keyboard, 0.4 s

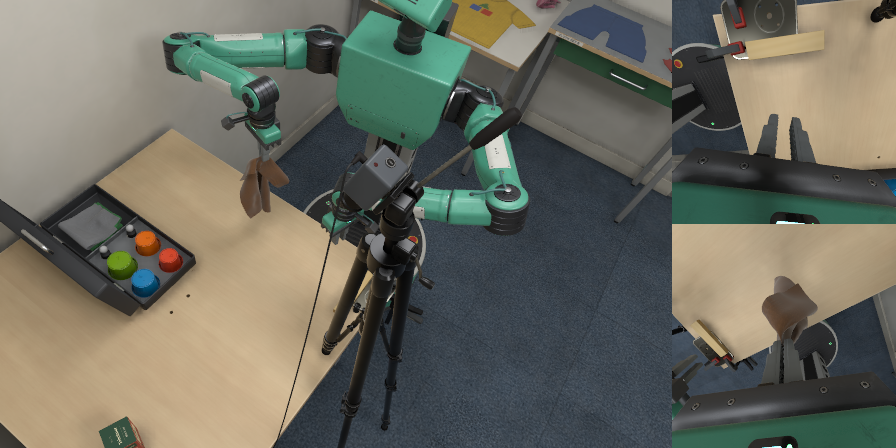R -86 1065 978, 4 100 -5, -57 6 82, 2. L 134 1196 809, -1 100 1, -77 0 -64, 16. Base. Camera 1418, 9 81 58, 99 -11 0

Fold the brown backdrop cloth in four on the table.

R> x1
